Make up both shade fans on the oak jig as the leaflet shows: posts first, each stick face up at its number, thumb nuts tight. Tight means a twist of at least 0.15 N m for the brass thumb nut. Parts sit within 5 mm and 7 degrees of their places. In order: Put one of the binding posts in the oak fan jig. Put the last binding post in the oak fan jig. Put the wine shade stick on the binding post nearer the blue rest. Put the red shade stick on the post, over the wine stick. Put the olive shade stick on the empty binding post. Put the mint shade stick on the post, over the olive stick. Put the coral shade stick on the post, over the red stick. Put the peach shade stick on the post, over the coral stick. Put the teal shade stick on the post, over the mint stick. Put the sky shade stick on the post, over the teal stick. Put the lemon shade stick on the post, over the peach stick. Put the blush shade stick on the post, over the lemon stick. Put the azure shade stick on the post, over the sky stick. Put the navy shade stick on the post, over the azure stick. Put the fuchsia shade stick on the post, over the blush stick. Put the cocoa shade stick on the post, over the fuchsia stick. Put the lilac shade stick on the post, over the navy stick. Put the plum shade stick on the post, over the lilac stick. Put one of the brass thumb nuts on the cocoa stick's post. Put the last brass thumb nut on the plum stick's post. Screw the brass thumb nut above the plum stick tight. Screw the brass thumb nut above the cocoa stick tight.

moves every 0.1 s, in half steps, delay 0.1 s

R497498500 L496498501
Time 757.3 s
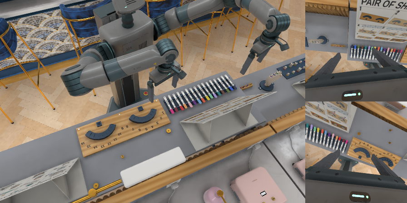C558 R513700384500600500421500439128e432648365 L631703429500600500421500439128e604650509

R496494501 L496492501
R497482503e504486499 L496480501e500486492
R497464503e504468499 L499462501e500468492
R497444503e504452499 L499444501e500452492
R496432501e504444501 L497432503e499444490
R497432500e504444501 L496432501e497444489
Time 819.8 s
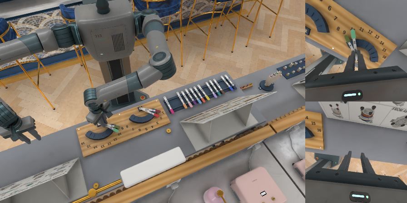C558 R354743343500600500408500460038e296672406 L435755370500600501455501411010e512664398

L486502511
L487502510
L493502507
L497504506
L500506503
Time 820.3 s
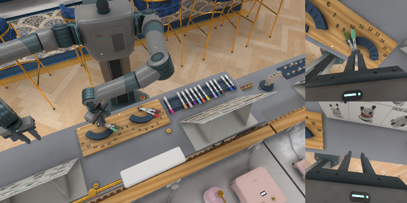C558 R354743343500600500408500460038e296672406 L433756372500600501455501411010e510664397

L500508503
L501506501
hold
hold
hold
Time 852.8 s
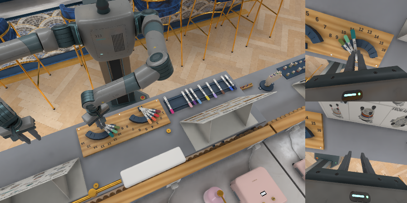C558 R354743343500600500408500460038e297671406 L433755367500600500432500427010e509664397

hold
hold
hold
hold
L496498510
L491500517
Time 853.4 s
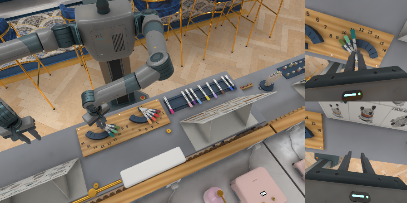C558 R354743343500600500408500460038e297671406 L433755367500600500432500427010e510664397

L490500518
L490500515
L496502510
L498504507
L501508504
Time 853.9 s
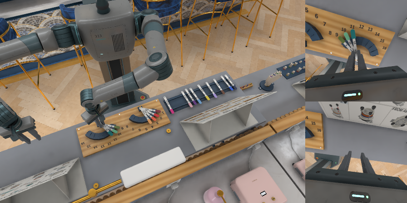C558 R354743343500600500408500460038e297671406 L431756370500600500432500427010e508664397

L500508503
L500506503
hold
hold
hold
L503506503
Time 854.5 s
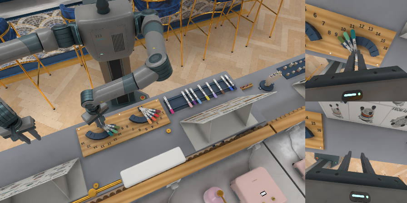C558 R354743343500600500408500460038e297671406 L431757370500600500432500426010e508665397

L503512503
L503518503
L501520501
L501518501
L500514503497500500510
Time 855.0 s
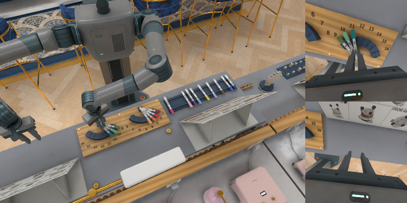C558 R354743343500600500408500460038e297671406 L431760370500600500432500426010e508667397

L500508503499500501507
hold
L503500503500500500500
L503496503
L504480504
L508462506
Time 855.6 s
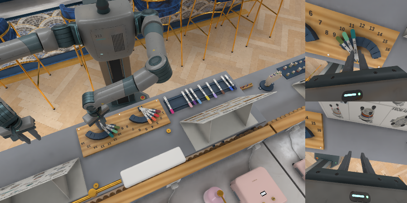C558 R354743343500600500408500460038e297671406 L431762370500600500432500426017e508668397

L532446516e530464510
L562444529500502500500e559456518
L596458544500506500500e592460525
L618478555500508500500e614474531
L632492561500510500500e627484538
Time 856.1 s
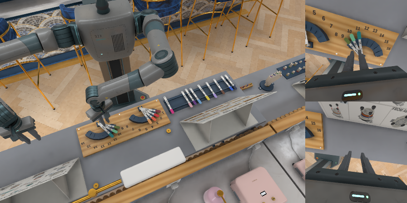C558 R354743343500600500408500460038e297672406 L439753373500600499431500427017e517661399

L636498563501512499500e630490544
L638498564501512499500e629492553
L638498564501512499500e632496561
L639498565501514499500e629498570
L639498565501514499500e625500577
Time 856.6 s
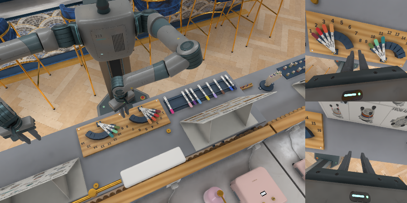C558 R354743343500600500408500460038e296671406 L466752385500600499426499433017e543658409

L638500564501514499500e625502585
L638500564501514499500e622508594
L639500563501516499500e617508603
L638498564501516499500e612510612
L638498564501516499500e607512622
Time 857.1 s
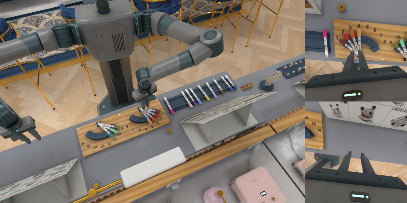C558 R354743343500600500408500460038e296672406 L494753398500600499419499441017e569658428

L638498564501514499500e602516630
L638500564501514499500
L638500564501512499500
L638500564501512499500
L638498564501512499500
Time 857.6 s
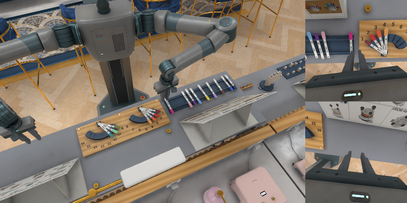C558 R354743343500600500408500460038e296672406 L522753410500600499414499450017e591662456

L638502564501512499500e557538659
L635508564501510499500e545540655
L627518558
L615528552500504497500
L596536544
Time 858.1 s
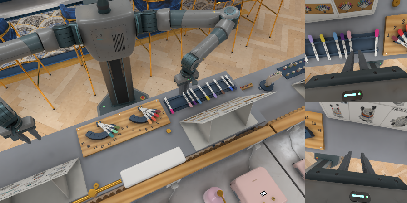C558 R354743343500600500408500460038e296672406 L549754423499600500410499456017e602671488

L577538536
L556532526
L538524519
L520514512
L508508506500500500500
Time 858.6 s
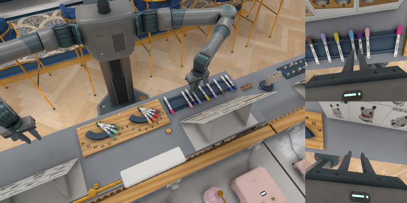C558 R354743343500600500408500460038e297672406 L564761430500600500410500457017e604679504

hold
hold
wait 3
L499498501
L497498500
hold
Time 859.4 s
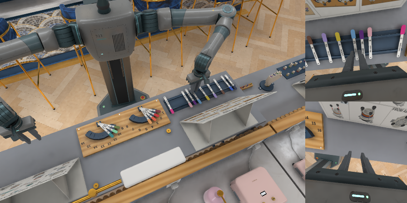C558 R354743343500600500408500460038e297672406 L566762430500600500410500457017e604679505

hold
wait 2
L500502503
L500506503
L500510503
L500510503
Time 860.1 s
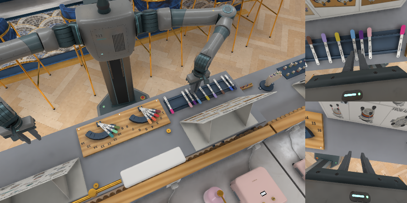C558 R354743343500600500408500460038e297672406 L565762430500600500410500457017e604679505

L500510503
L500508503
hold
L499502501
hold
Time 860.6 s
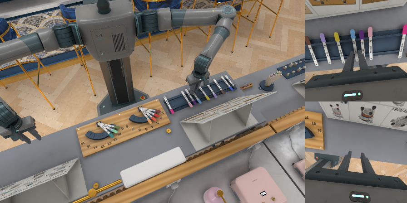C558 R354743343500600500408500460038e297672406 L565764430500600500410500457017e604680505

L499500501500500500483
hold
hold
hold
L500490503
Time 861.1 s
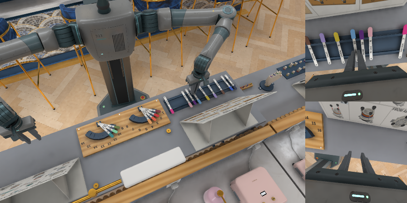C558 R354743343500600500408500460038e297672406 L565764430500600500410500457010e604680504

L500472503
L492450497
L475432491e497470477
L447434477
L416454462
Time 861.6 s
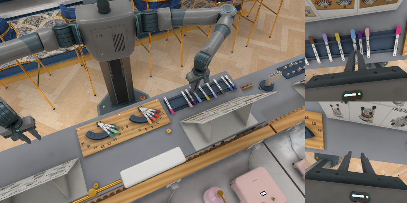C558 R354742343500600500408500460038e297672406 L563757429500600500410500457010e604678504

L390476450500498500500
L375490443500498500500e474446353
L371496442e461452342
L369498443499498501500e451452344
L369498443500496503500
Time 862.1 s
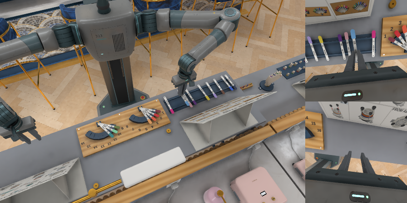C558 R354743343500600500408500460038e297672405 L541752418501600500410501456010e600668480

L369500443
L369498440500496503500
L369498440499496501500
L371500442499496501500e407480364
L371500442
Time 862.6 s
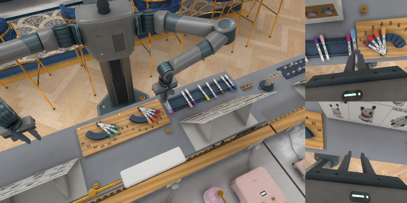C558 R354743343500600500408500460038e297672406 L517752407501600501411501454010e587661449

L371498442499496501500
L371498442
L371498442499496501500e388496397
L371498442499496501500e385498405
L372498443499496501500e384498415
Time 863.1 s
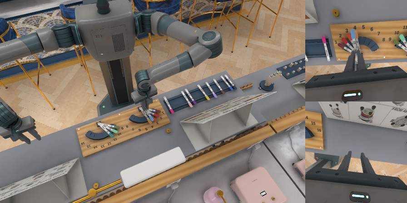C558 R354743343500600500408500460038e296672406 L488752393501600501413501452010e565658424

L372498443499496501500
L372498443
L372500443499496501500
L372498443
L373498442e376516450
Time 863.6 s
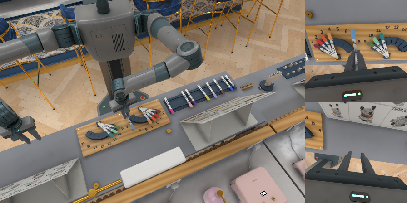C558 R354743343500600500408500460038e296672406 L462753381501600501414501449010e541659408

L378500446497498503500e378516457
L386502449e382518464
L400506455
L418508462
L437510472
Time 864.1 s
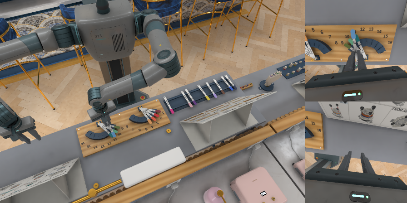C558 R354743343500600500408500460038e297671406 L438753369500600501415501448010e517662399

L455510480
L472508488
hold
hold
hold
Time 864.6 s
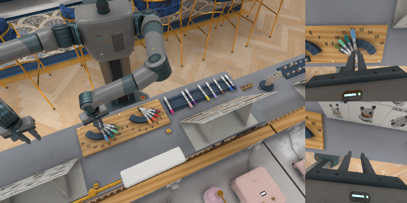C558 R354743343500600500408500460038e297671406 L431755366500600500415500448010e507666397

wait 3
L503498503
hold
hold
L500498511
L496498518
L494500520
L494500517
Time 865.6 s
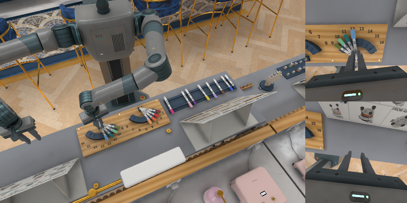C558 R354743343500600500408500460038e297671406 L430755366500600500415500448010e507665397

L497502511
L500504506
L501506504
L503508503
L503506503
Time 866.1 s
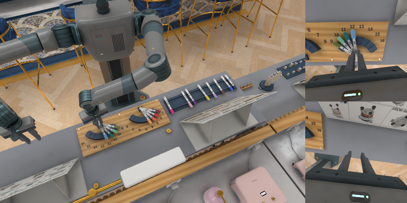C558 R354743343500600500408500460038e297671406 L429756368500600500415500448010e507666397

hold
hold
hold
L500506503
L500512503
L500516503
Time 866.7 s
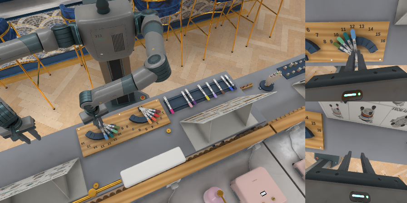C558 R354743343500600500408500460038e297671406 L429758368500600500415500448010e507666397

L503518503
L503514503
L503512503500500500510
L501506501500500500507
L500498503
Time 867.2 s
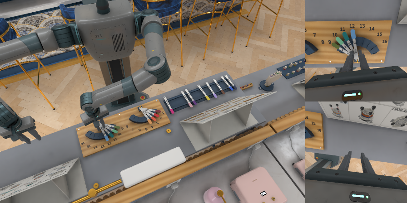C558 R354743343500600500408500460038e297671406 L430761368500600500415500448020e507669396

L501480504e497484503
L508462506
L532450516
L559448529
L590462544
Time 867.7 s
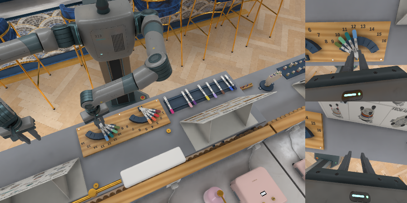C558 R354743343500600500408500460038e297671406 L432756369500600500415500448017e508665397

L614478554
L627492558500502500500e620480534
L632498561e621482541
L631500563501504499500
L632498564
